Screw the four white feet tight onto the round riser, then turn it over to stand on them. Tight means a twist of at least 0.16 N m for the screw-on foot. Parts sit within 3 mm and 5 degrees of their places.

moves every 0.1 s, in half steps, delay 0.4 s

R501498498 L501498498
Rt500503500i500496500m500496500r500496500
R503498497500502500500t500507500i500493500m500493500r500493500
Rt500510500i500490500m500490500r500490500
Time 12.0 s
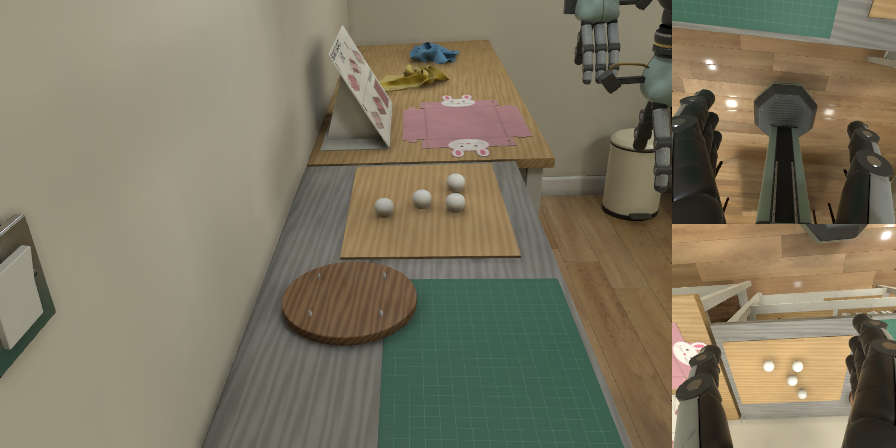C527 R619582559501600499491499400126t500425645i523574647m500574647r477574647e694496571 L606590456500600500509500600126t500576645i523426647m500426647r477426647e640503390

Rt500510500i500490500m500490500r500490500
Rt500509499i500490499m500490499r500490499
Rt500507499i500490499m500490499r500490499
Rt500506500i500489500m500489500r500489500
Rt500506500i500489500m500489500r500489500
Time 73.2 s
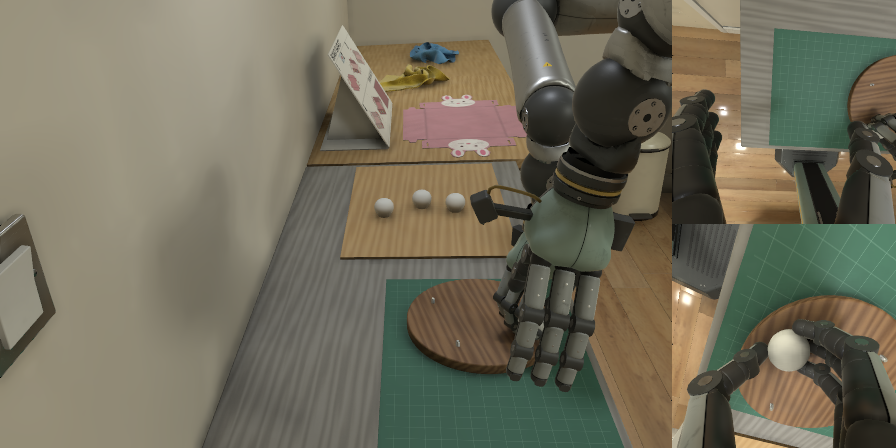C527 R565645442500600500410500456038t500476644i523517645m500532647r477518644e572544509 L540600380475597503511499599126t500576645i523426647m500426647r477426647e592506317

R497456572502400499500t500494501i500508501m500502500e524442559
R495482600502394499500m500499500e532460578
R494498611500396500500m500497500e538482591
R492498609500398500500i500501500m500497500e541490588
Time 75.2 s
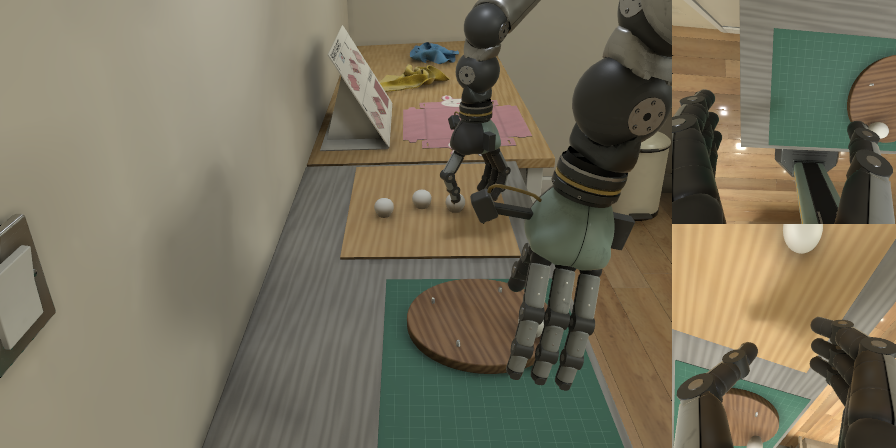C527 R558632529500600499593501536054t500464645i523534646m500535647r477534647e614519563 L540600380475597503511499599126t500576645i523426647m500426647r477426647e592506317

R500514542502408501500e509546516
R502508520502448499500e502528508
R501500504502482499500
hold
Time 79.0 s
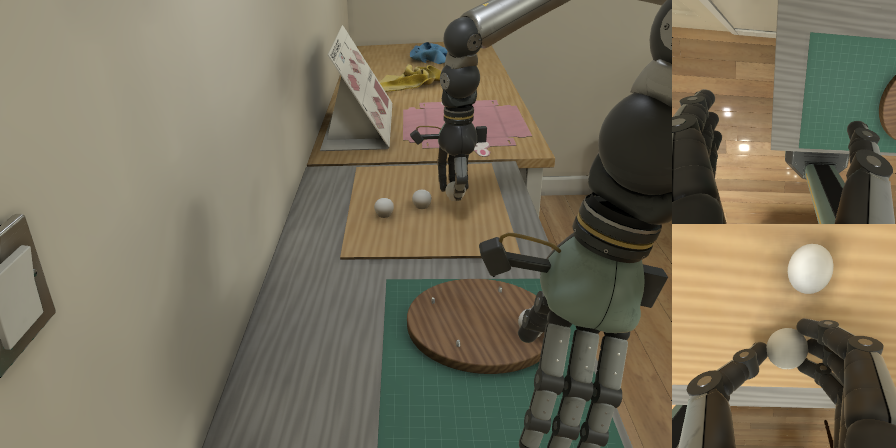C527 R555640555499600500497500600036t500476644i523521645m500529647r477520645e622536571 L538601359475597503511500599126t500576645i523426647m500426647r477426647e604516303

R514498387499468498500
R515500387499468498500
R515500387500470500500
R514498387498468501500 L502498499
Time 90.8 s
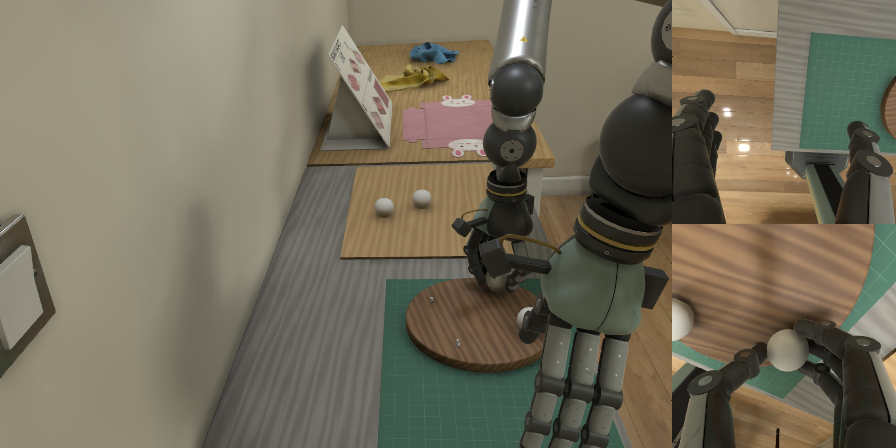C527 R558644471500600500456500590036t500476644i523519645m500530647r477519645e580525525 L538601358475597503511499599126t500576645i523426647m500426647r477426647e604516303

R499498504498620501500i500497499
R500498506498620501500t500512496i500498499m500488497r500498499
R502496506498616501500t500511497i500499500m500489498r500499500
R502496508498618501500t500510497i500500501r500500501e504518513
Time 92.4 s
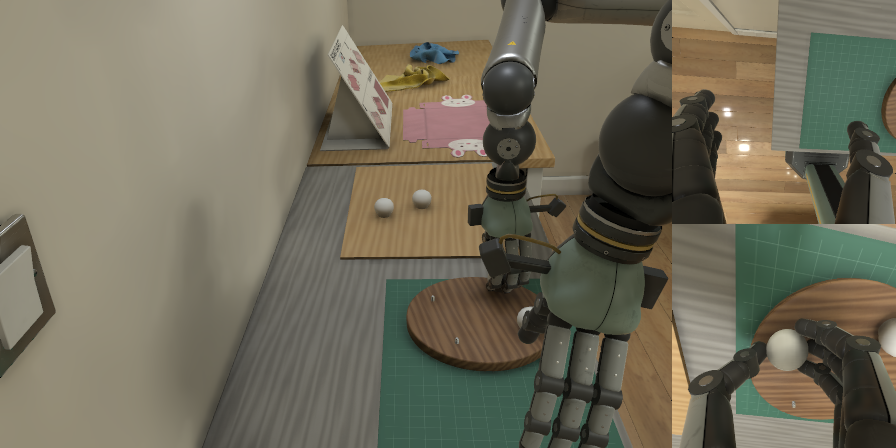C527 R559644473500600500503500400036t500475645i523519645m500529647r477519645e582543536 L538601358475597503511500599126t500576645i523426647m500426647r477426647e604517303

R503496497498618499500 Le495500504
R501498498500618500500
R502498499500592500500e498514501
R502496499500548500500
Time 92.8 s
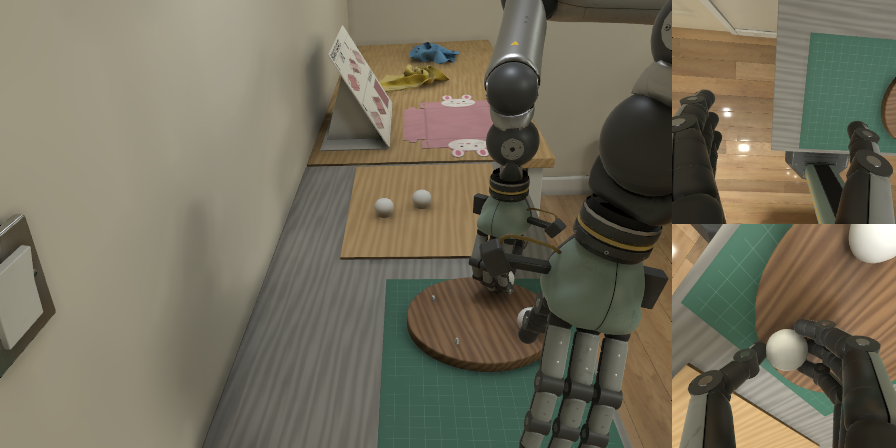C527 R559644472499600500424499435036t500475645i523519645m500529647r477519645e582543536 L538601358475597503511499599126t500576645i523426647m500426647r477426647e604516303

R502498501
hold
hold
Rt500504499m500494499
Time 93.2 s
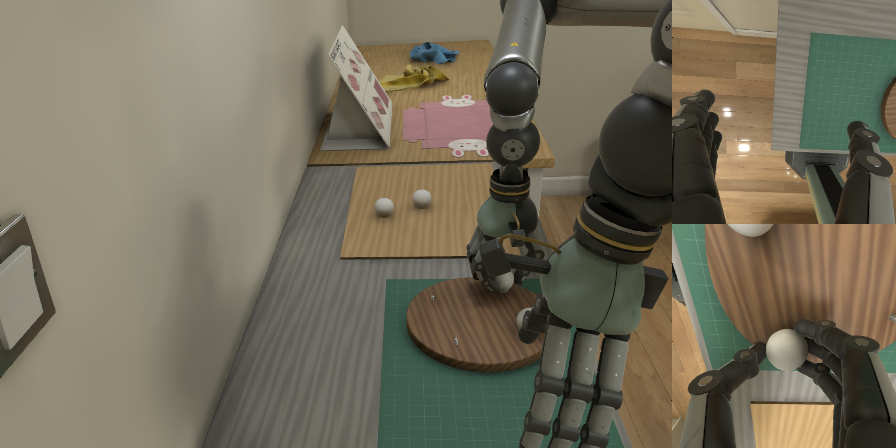C527 R560644471500600500400500503036t500475645i523519646m500529647r477519645e582544535 L538601358475597503511499599126t500576645i523426647m500426647r477426647e604517303

R502498501498502501500t500499500i500499500m500499500
Ri500501500m500501500r500501500
R502496501500496500500
R502498501500474500500t500499500i500502500m500501500r500502500
R502498501500450500500i500502500m500501500r500502500
R501498504502420501500t500495500i500506500m500504500r500506500
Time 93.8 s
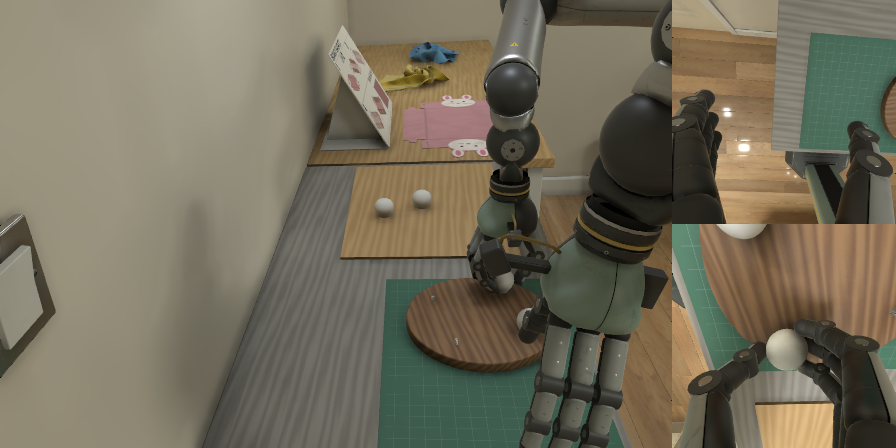C527 R560644471500600500400500505038t500474645i523519646m500530647r477518645e582544535 L538601358475597503511499599126t500576645i523426647m500426647r477426647e604517303

R499498502502396501500t500493500i500511501m500507500r500511501e495478491
R499496502500384500500m500505499r500510501
R501498502500380500500i500507501m500501499r500508501
R501498502500380500500e497476490
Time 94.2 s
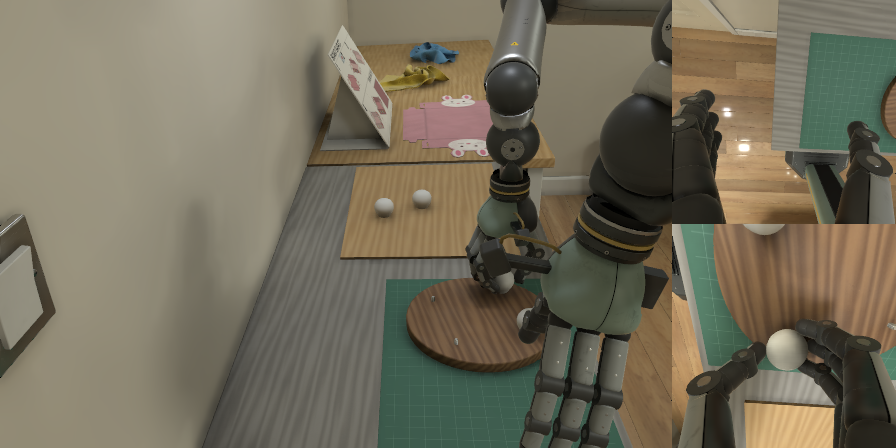C527 R560644471500600500400500491040t500473645i523520646m500531647r477520646e582544535 L538601358475597503511499599126t500576645i523426647m500426647r477426647e604517303

R501498502502380499500i500502500m500497500
R501498502502382501500t500499500m500497500
R500500500501382502500e496478489
R500498500500382500500
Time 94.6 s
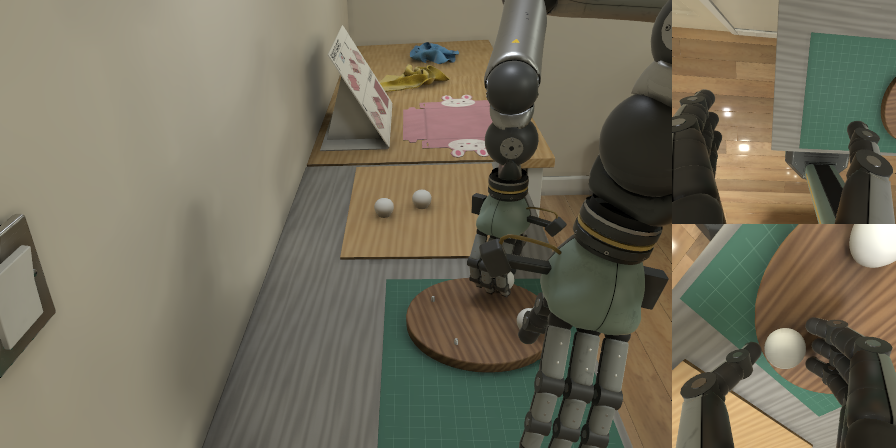C527 R559644471500600500444500417051t500467645i523530647m500536647r477530647e582540534 L538601358475597503511499599126t500576645i523426647m500426647r477426647e604517303

R500498500502384499500
R502500501502382501500e497474482
R502498501501380502500
R502498499500380500500
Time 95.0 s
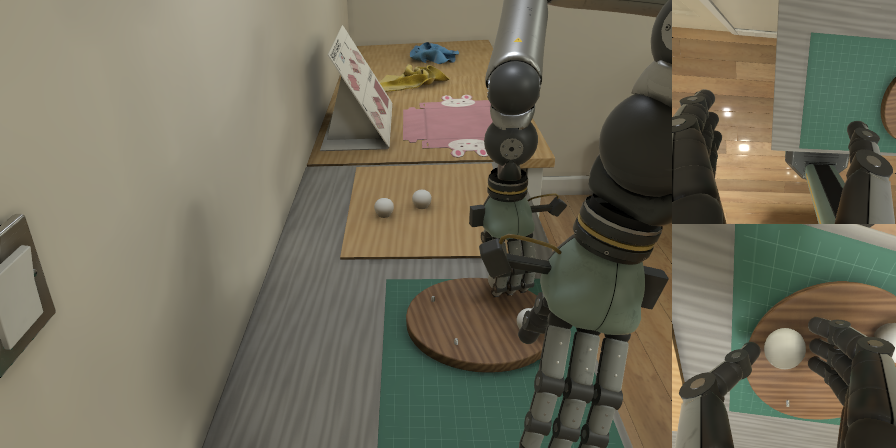C527 R559644471500600500530500405049t500466645i523532647m500533647r477532647e581534532 L538601358475597503511499599126t500576645i523426647m500426647r477426647e604516303

R502498499500380500500e497472478
R502498499500380500500
R504498499502382501500
R504498499501380502500e499490490
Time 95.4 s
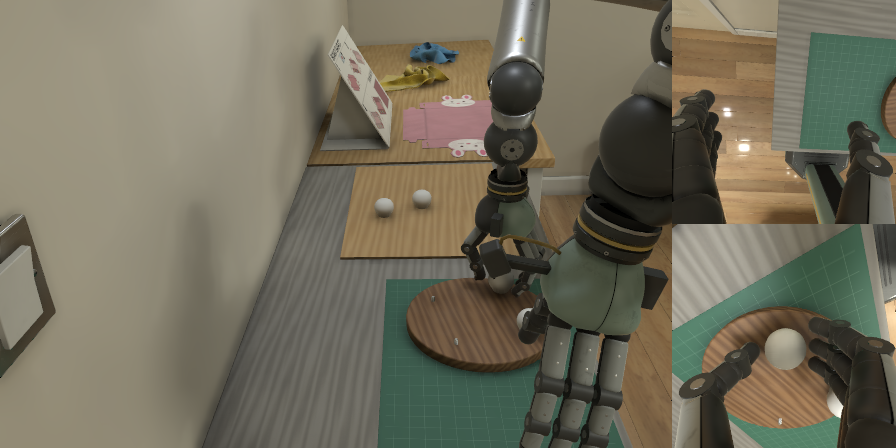C527 R558644471499600500588501452049t500466645i523532647m500533647r477532647e580529529 L538601358475597503511499599126t500576645i523426647m500426647r477426647e604517303

R502498501500382500500e499498496
R502498501500382500500e499500498
R502500501501382502500e499500496
R504500501501384502500
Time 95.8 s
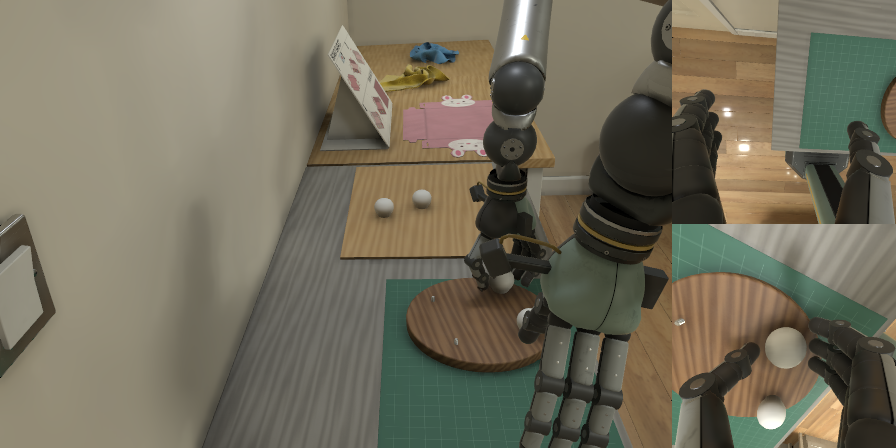C527 R559644471500600500587500549049t500466645i523532647m500533647r477532647e580523524 L538601358475597503511499599126t500576645i523426647m500426647r477426647e604517303

R502498501502380501500e498504501
R505498503502382501500
R505500503500390500500
R502498501500430500500
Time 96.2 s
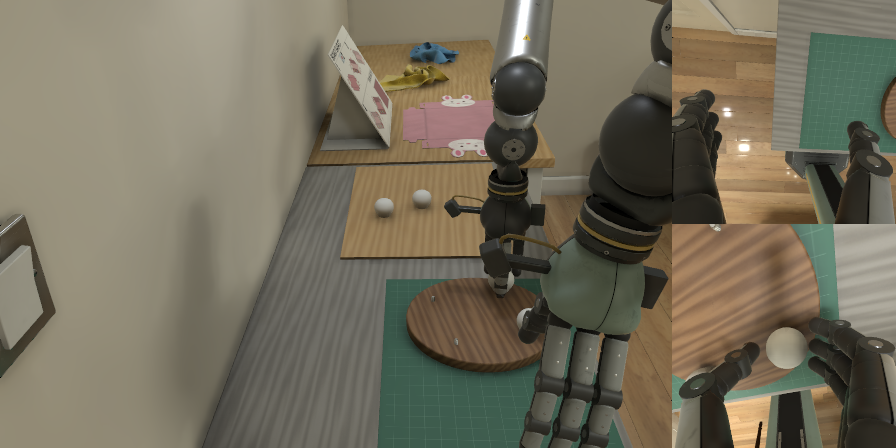C527 R559644471500600500517500599049t500466645i523532647m500533647r477532647e580522524 L538601358475597503511499599126t500576645i523426647m500426647r477426647e604517303

R502498501500476500500
hold
hold
R501498502500502500500t500502500i500498500m500498500r500498500
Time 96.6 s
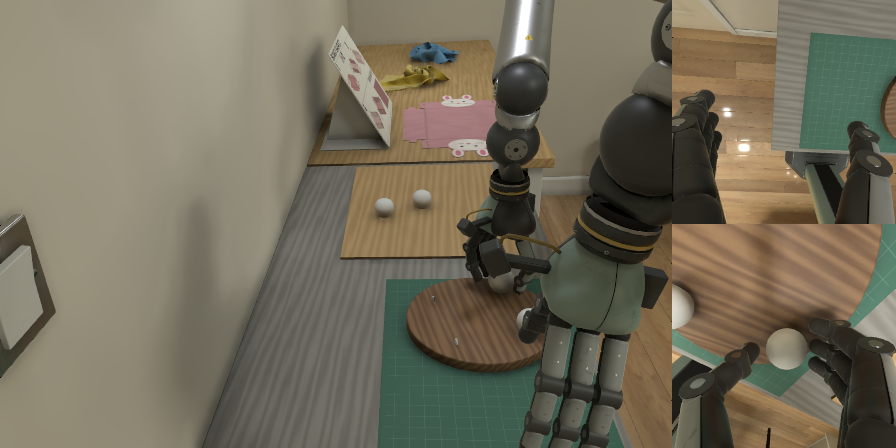C527 R559644471500600500435500576049t500466645i523532647m500533647r477532647e580520523 L538601358475597503511499599126t500576645i523426647m500426647r477426647e604517303

Rt500505500i500495500m500495500r500495500e499510504
R502500501500504500500i500495500m500491500r500495500e499518511
Rt500505500i500495500m500495500r500495500e499518511
R502498501500504500500t500505500i500495500m500501500r500495500
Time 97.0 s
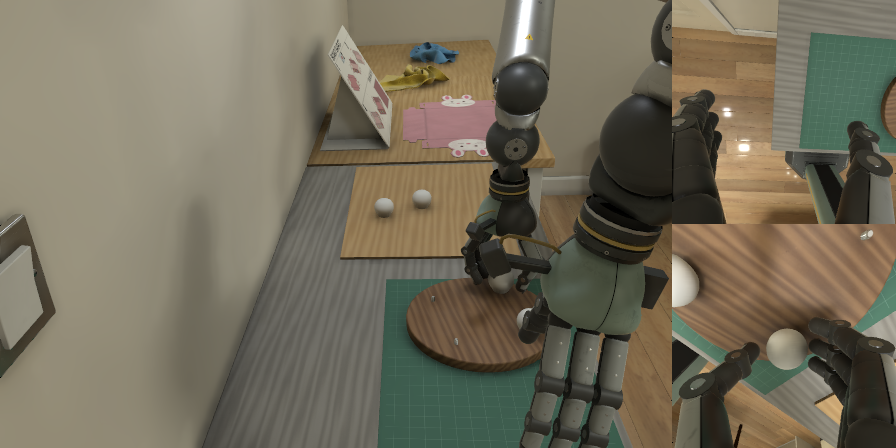C527 R559644471500600500427500569049t500466645i523532647m500533647r477532647e580520522 L538601358475597503511499599126t500576645i523426647m500426647r477426647e604517303

R502498501500508500500t500505500i500495500m500501500r500495500
R502498499500526500500t500501500i500499500m500498500r500499500
R500500500498548501500t500510497i500496498m500492498r500496498
R498500501498580501500t500519493i500491497m500486497r500492497
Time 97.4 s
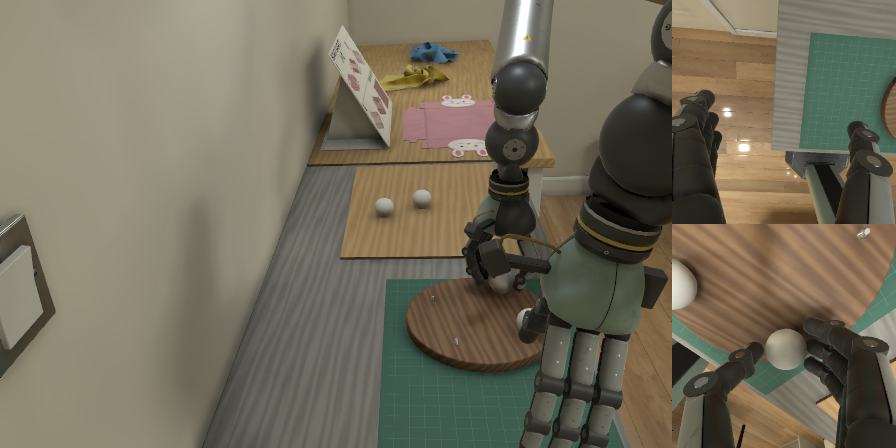C527 R559644471500600500429500570041t500470645i523528647m500529647r477528647e580522524 L538601358475597503511499599126t500576645i523426647m500426647r477426647e604517303

R499502502500604500500t500523491i500489497m500485496r500489497
R499502504500614500500t500519492i500493498r500493498
R499502504498618501500t500519493i500495499m500482496r500493499
R499502504498618499500t500517494i500498500m500483496r500494499e502522512
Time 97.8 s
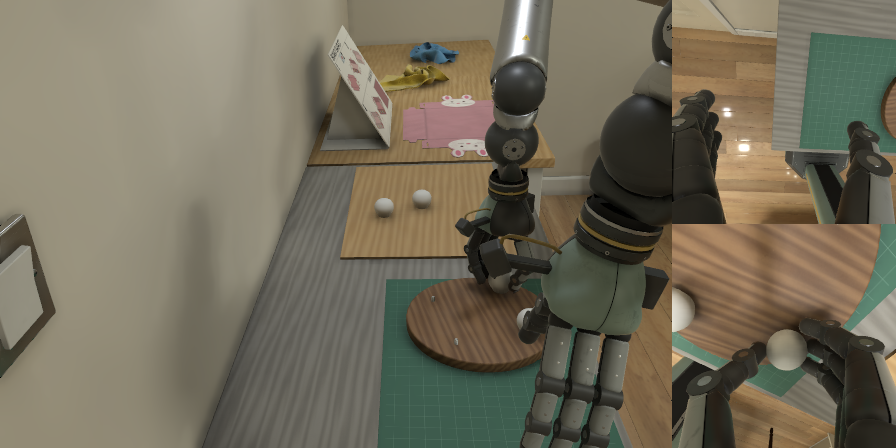C527 R559644470500600500451500587036t500475645i523523646m500529647r477523646e580524525 L538601358475597503511499599126t500576645i523426647m500426647r477426647e604517303

R500500506498618499500t500515495i500499500r500495499
R500500506500618500500t500514495m500484496r500496499
R500502506500620500500t500513496i500501500m500485497r500497499
R502502506498618501500t500512496m500486497
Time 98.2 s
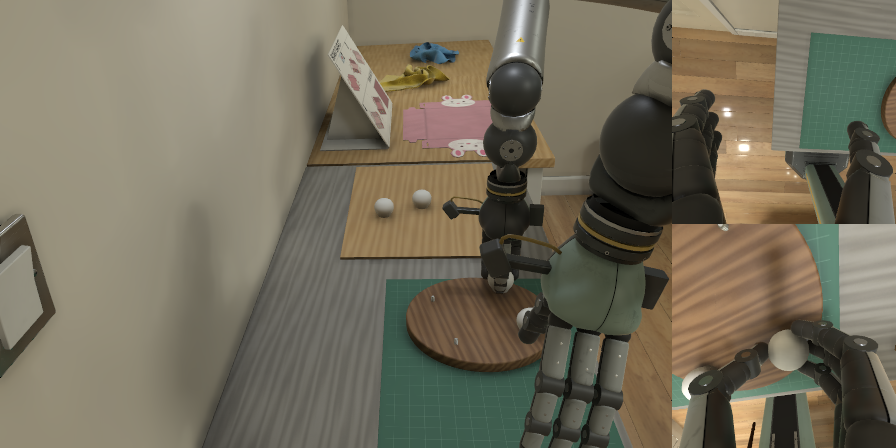C527 R558644470500600500534500594035t500477644i523515644m500530647r477519645e580530529 L538601358475597503511499599126t500576645i523426647m500426647r477426647e604517303

R502500506498616501500t500511497e504522511
R502500506498618501500r500497499e502510506
R504502505500620500500
R504502505500618500500t500510497
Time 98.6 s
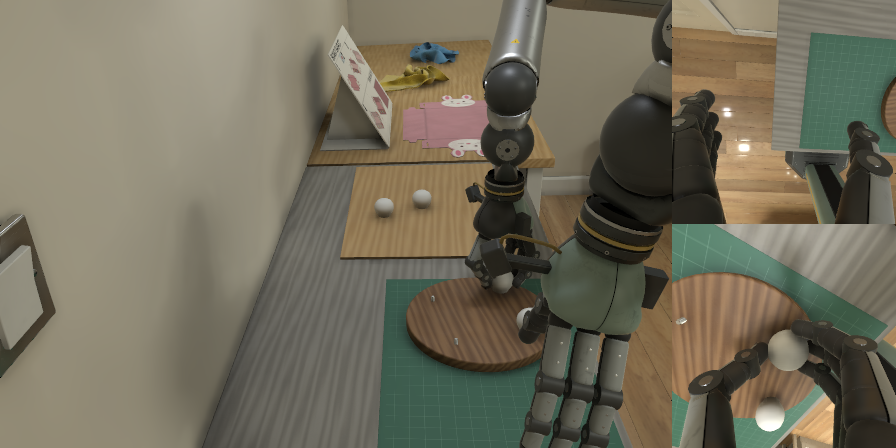C527 R558644471500600500594500534035t500477644i523516644m500530647r477519645e581535532 L538601358475597503511499599126t500576645i523426647m500426647r477426647e604517303

R504500505498618501500e504522507
R506500505498620501500t500509497m500486497r500498499
R505500503498618501500i500501500e504514505
R505502503498620501500e501508502 Le495494504
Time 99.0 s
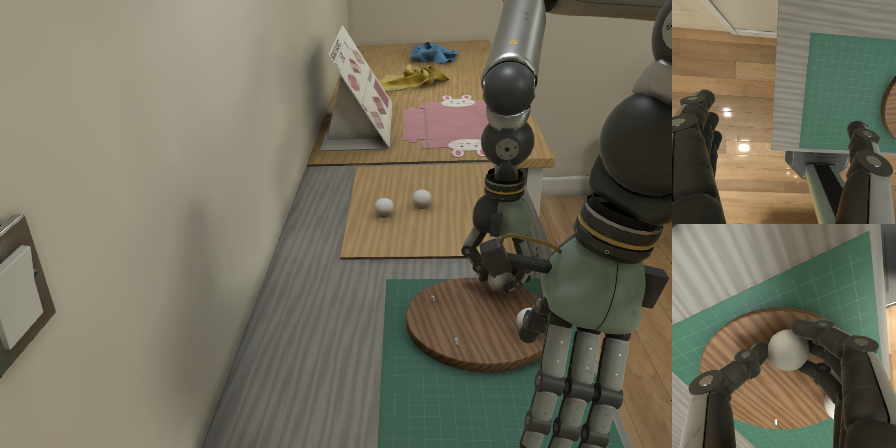C527 R558644472500600500591500458035t500477644i523516644m500530647r477520645e581539534 L538601358475597503511499599126t500576645i523426647m500426647r477426647e604517303

R504500501500620500500e497492497
R504500501500618500500e497492497
R504500501498618501500t500510497i500499500r500496499
R504500499498618501500t500511497e499498498
